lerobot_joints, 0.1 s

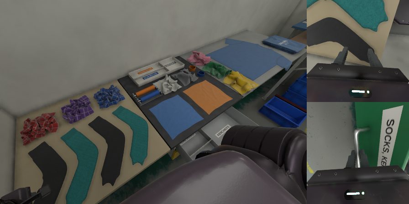R joints -50 31 53 31 -67 27 68, -58 -596 676, 58 0 -82, 82 0 58, 12. L joints -22 13 -3 135 33 -99 65, 361 275 893, 25 6 -97, -97 5 -25, 56. Torso joints 758. Base. Head -34 49. Camera 115 -45 1466, 54 -37 -75, -57 -82 0
{"right_j1.pos": -49.8, "right_j2.pos": 30.6, "right_j3.pos": 52.7, "right_j4.pos": 30.6, "right_j5.pos": -66.8, "right_j6.pos": 26.9, "right_j7.pos": 67.9, "right_grip.pos": 11, "left_j1.pos": -22.1, "left_j2.pos": 12.8, "left_j3.pos": -3.4, "left_j4.pos": 134.9, "left_j5.pos": 33.2, "left_j6.pos": -99.2, "left_j7.pos": 64.6, "left_grip.pos": 51, "t1.pos": 757.6, "forward.pos": 0.0, "left.pos": 0.0, "turn_left.pos": 0.0, "pan.pos": -34.5, "tilt.pos": 48.6}

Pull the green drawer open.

{"right_j1.pos": -49.4, "right_j2.pos": 32.5, "right_j3.pos": 49.7, "right_j4.pos": 26.4, "right_j5.pos": -66.7, "right_j6.pos": 30.2, "right_j7.pos": 66.9, "right_grip.pos": 0, "left_j1.pos": -22.1, "left_j2.pos": 12.9, "left_j3.pos": -3.5, "left_j4.pos": 135.0, "left_j5.pos": 33.2, "left_j6.pos": -99.2, "left_j7.pos": 64.7, "left_grip.pos": 51, "t1.pos": 757.5, "forward.pos": -0.1, "left.pos": -0.2, "turn_left.pos": 0.0, "pan.pos": -34.4, "tilt.pos": 48.6}
